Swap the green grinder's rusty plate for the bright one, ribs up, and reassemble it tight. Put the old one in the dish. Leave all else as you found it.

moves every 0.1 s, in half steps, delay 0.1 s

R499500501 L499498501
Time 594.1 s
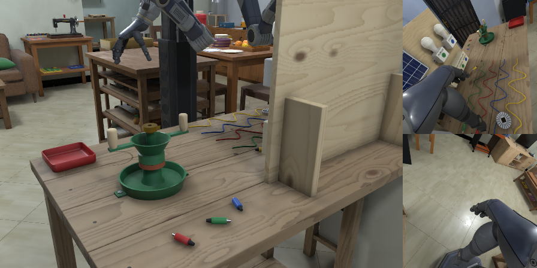C521 R441552563509599490401509504096t515488623i521606624m504606625r487607622l472604602e501540622 L566536552486599493528511595096t515512623i521394624m504394625r487393622l472396602e565537635

B500498501
B500494503
B500488506
L496500501 B500481509
B500475511
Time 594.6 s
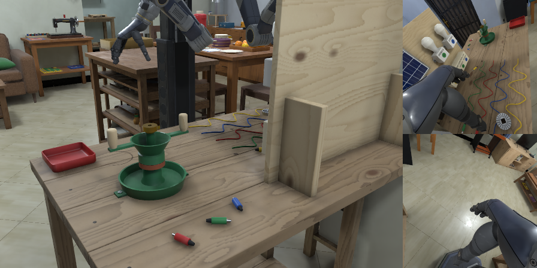C521 R439552560509599491400509503096t515488623i521606624m504606625r487607622l472604602e498540620 L564536551486599493526511596096t515512623i521394624m504394625r487393622l472396602e561537634

B500469514
B500464517
B500458520
R499500501 B500454521
B500450523
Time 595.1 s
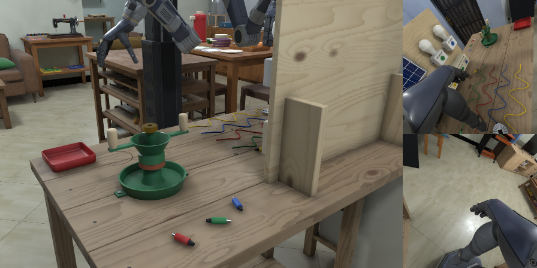C521 R429552545509599491400509496096t515488623i521606624m504606625r487607622l472604602e484540609 L554536544487599492520511597096t515512623i521394624m504394625r487393622l472396602e546537627

B501446525
B501442528
B501438529
B501436530
B501434531
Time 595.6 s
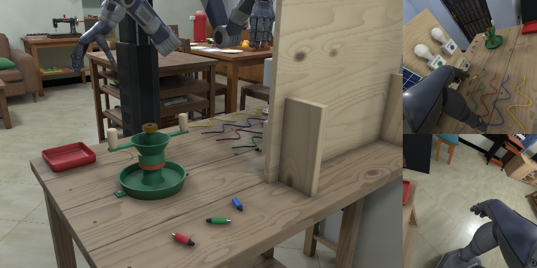C521 R416552520510599492401509486096t515488623i521606624m504606625r487607622l472604602e464540590 L541536533488599491510511599096t515512623i521394624m504394625r487393622l472396602e524537614

B501433531
B501432532
B501431532
B501431532
B501432532
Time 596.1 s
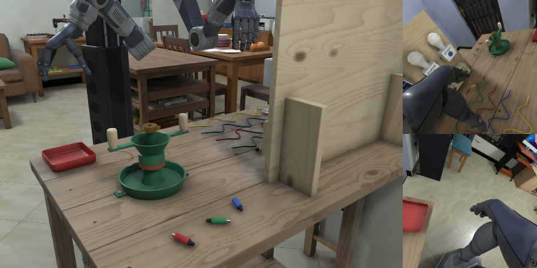C521 R404552490511599494404509474096t515488623i521606624m504606625r487607622l472604602e443540565 L526536518489599489497511599096t515512623i521394624m504394625r487393622l472396602e499537597

B501434531
B501436530
B501438529
B501441528
B500445526
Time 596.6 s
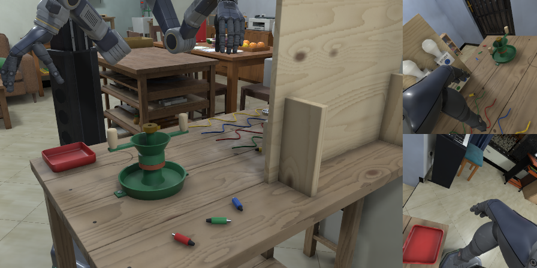C521 R396552461512599495408509463096t515488623i521606624m504606625r487607622l472604602e426540540 L514536502491599488486511598096t515512623i521394624m504394625r487393622l472396602e479537578

B500449524
B500453522
B500457520
B500462518
B500468515
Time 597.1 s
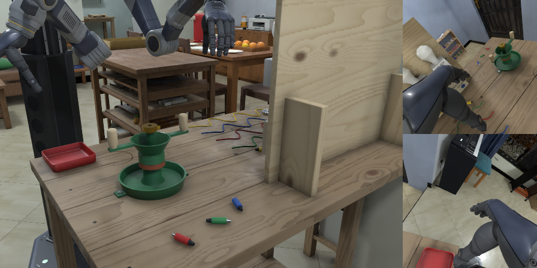C521 R392552439512599496411509455096t515488623i521606624m504606625r487607622l472604602e416540521 L507536491492599487478510597096t515512623i521394624m504394625r487393622l472396602e465537563

B500474512
B500480509
B500486507
B500492504
hold
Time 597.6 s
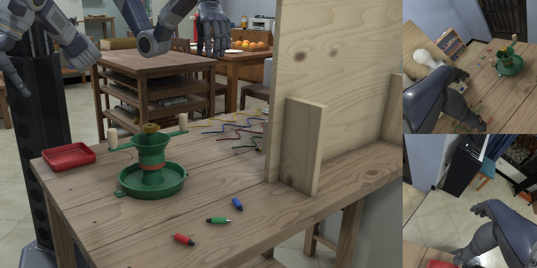C521 R391552431512599497412509452096t515488623i521606624m504606625r487607622l472604602e413540513 L504536486492599487475510596096t515512623i521394624m504394625r487393622l472396602e460537557

hold
hold
R499506501e501508499 L499506501e501506499
R497522500e500522500 L497522500e501522499
R497538500e499536501 L497538500e500536500
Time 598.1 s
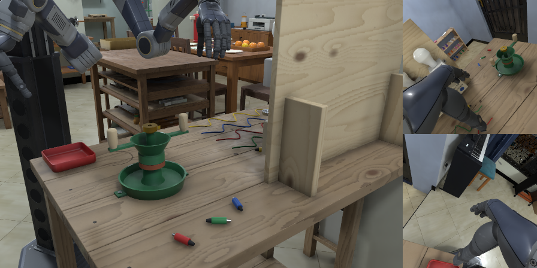C521 R391555431512599496412509453096t515488623i521606624m504606625r487607622l472604602e412542513 L504538486492599487475511596096t515512623i521394624m504394625r487393622l472396602e460540557

R499546501e497542503 L499544501e500542500
R499542501e500542500 L499540501e501542499
R499530501e506538494 L499530501e504536499
R499514501e504522496 L499514501e504520499
Re501504499
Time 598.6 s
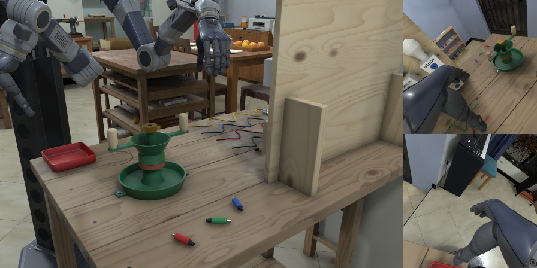C521 R392564431512599496412509452096t515488623i521606624m504606625r487607622l472604602e413552513 L504548486492599487475511596096t515512623i521394624m504394625r487393622l472396602e461549557

hold
hold
hold
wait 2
Ri501500500m501500500r500484501l500495502
R497500503i502500500r500456492l502471507
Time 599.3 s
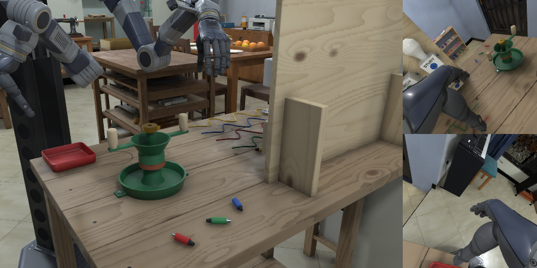C521 R392564431512599496412509452096t515488623i521606624m504606625r487606622l472604602e413551513 L504548486492599487475511596096t515512623i521394624m504394625r487393622l472396602e460549557

Ri502500500m502500500r502439465l506443491
Rr503455448l507443463
Rl504470455
Rl500494469
Rl500502489
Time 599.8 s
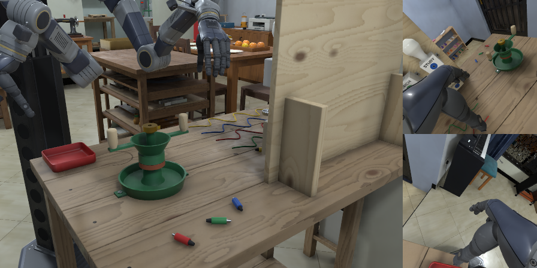C521 R391564431512599496412509453096t515488623i523606624m506606625r490540571l478538567e412551513 L504548486492599487475511596096t515512623i521394624m504394625r487393622l472396602e460549557

Rr500501496l501501496
Li499500500m500504500
Rr500500498 Li498500500m500524497r500516501l500505502
Rr500500499 Li496500500m501550480r500543492l502529507
Li495500500m502553457r502561465l506557491
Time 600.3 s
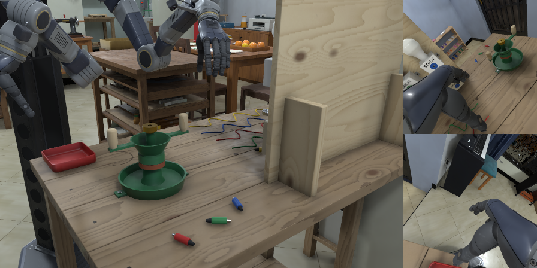C521 R391564431512599496412509453096t515488623i523606624m506606625r490540567l479539560e412551513 L504548486492599487475511596094t515512623i520394624m504412624r487405623l472400605e460549557

Lm502531458r503545448l507557463
Lm501511476l504530455
Ll500506469
Lm500501495l500498489
R500500500t500502501i500496501m500498500 L499500501500498500500t500498501i500502501r500500496l501499496
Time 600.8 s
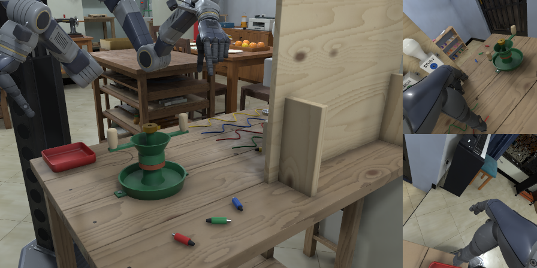C521 R391564431512599496412509453096t515488623i523606624m506606625r490540566l479539560e412551513 L504548486492599487475511596071t515512623i515396624m506456578r490460570l478461562e460549557

R527494499500498500500t500510501i500486501m500489500 L506508503499484507500t500490501i500511501
R561486496500498503500t500511501i500486501m500488500e545466509 L517516506496464518500t500488501i500512501
R591480492501496504500t500513501i501489500m500488500e561452510 L527524507491448525500t500488501i500504500
R612476490501494504500t500512500i501490500m500488500e555454501 L531530509486438528500t500494501i499500500
R620478490500494506500t500511500i500496500m500489500e545460494 L531532509482434527500t500489502i500516501m500500498r500499498l500500498
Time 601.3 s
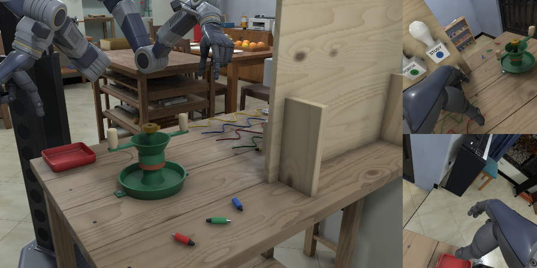C521 R407561430510599498413508450073t515502625i524589626m506592625r490540566l479539560e423543514 L509552487482596479446509584052t515498627i515407626m506456575r490460566l479461560e456553558

R620482490500494506500t500504500i500496500m500495500e544462490 L530532510479432527500t500505498i500502500m500500499r500499500l500501500
R619486489501494504500i500501500m501500500e544460484 L530534510475432523500t500504498
R619490489501494504500t500507500i500495500m500497500r500500499l500500499e542460480 L530534510472432520500t500507498i500493499m500500501r500500501l500500501
R622494489500494503500t500500499i500499500m500498500r500500499l500499500e540460475 L527534510469430517500t499500499
R622500489500494503500t500506500i500497500m500496500e540458469 L524534510467430513500t500488501i501512501m500500499r500500499l500499499
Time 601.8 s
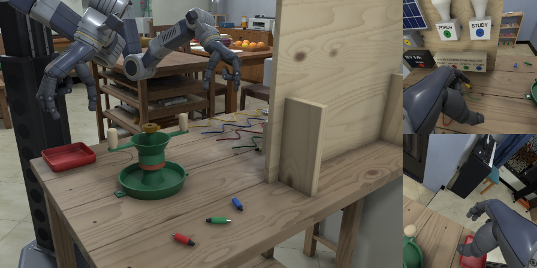C521 R440557427504600499416503446056t515512625i524582626m506583625r490540566l479539559e434532509 L518561488486583446405505532053t515501625i515409626m506456574r490459566l479461560e442561563

R620504490501494504500t500499500i500500499m500499500r500500501e538456462 L523534509467432507500t500500499i500500499m500501500r500501500l501500500
R617506490501494504500m500501500e538454453 L521534507467434504500t500495500i500505500r500500499l500500499
R600508490501494501500i500501500m500501500e531458455 L518530504470444501500t500504499i500493499m500500501r499500500l500501500
R575508493500496500500l500501500 L514524503476454499500t500502500
R542506497500496500500 L507510501486472497500l500500501
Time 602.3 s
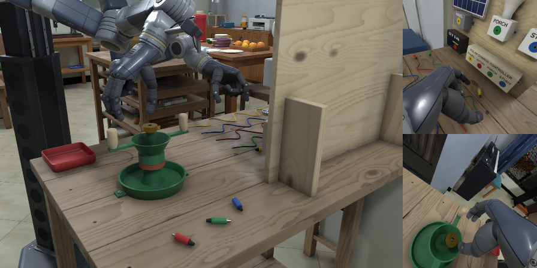C521 R471558424500600500419500442056t515512624i524582625m506582625r490540567l479538560e443521498 L525569489521564426404501474047t515496625i515411626m506457574r490460566l479461559e430564567

R514502500
L499498501r501500500
hold
hold
hold
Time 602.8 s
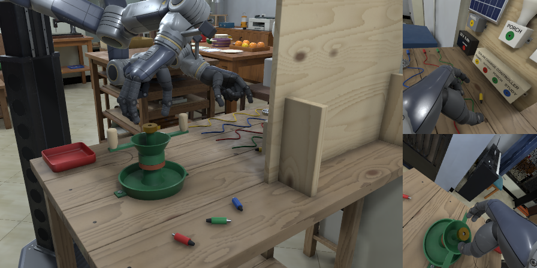C521 R475559423500600500419500441056t515511624i524582625m506582625r490540567l479539560e444521497 L526570489527560425406500466050t515498625i515408625m506457575r490460566l479461560e430564567

hold
R496500501
hold
hold
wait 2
Re494518483
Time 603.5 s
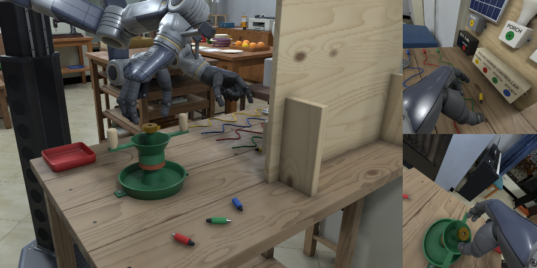C521 R474559423500600500419500441056t515511624i524582625m506582625r490540567l479539560e444521497 L526570489527561425406500466050t515498625i515408625m506457575r491460566l479461560e430564567

Re489532472
Re487532470 L496498501
Re487528467
Re486528466
Re487524467
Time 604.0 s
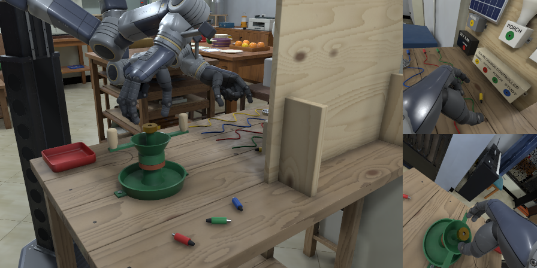C521 R474559423500600500419500441056t515511624i524582625m506582625r490540567l479539560e440530490 L526570489527561425406500466050t515498625i515408625m506457575r491460566l479461560e430564568

Re487520467
hold
hold
hold
R494504506500522500500t500505500i500495500m500495500e513482499
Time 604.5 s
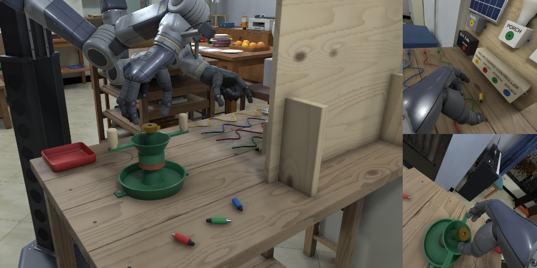C521 R474559423500600500419500441056t515511624i524582625m506582625r490540567l479539560e438532486 L526570489527561425406500466050t515498625i515408625m506457575r491460566l479461560e430564568

R492514511500540500500e524462504
R494530508501532499500t500505500i500495500m500495500e518468510 L500498500
R497540506500514500500t500510499i499495500m500495499r500500498l500500499e508486508
R497528503500504500500t500501500i500499500m500499500r500500499l500499500e501496504
hold
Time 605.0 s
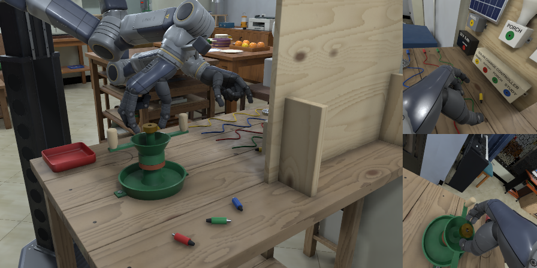C521 R474567425500600500409500459039t515521624i523575625m506575625r490540565l479539559e441527488 L526570489527561425406500466050t515498625i515408625m506457575r491460566l479461560e430564567

hold
hold
Rl500501500
hold
hold
R497496500
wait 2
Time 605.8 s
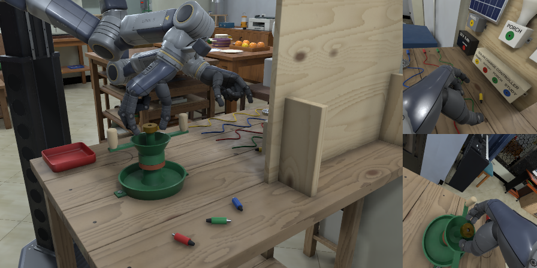C521 R473566425500600500409500459044t515517624i524576625m506576625r490540566l478539560e441527488 L526570489527561425406500466050t515498625i515408625m506457575r491460566l479461560e430564567

hold
Rt500509500i500491500m500491500
Rt500512500i500488500m500488500
Rt500512500i500487500m500488500
Rt500502499i500500499m500500499
Rt501510497i499499499m500499498r500500499l501500498
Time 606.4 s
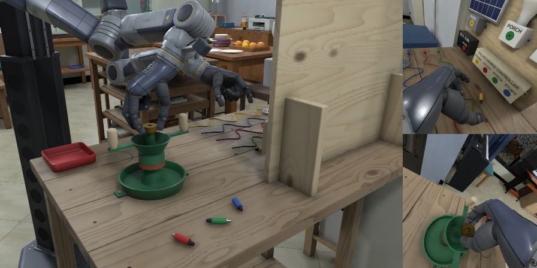C521 R474566425500600500409500459026t515524625i524565626m506566626r490540566l478539560e441527488 L526570489527561425406500466050t515498625i515408625m506457575r491460566l479461560e430564567

Rt502521493i498494497m499494496r500500497
Rt502527491i498489497m499490496l501500497
Rt502525491r500500497
R496498501500474500500t502526491i499488496m500488496r500500497l500500498e494510525
R496498501500426500500r500500497l500500498e472542559
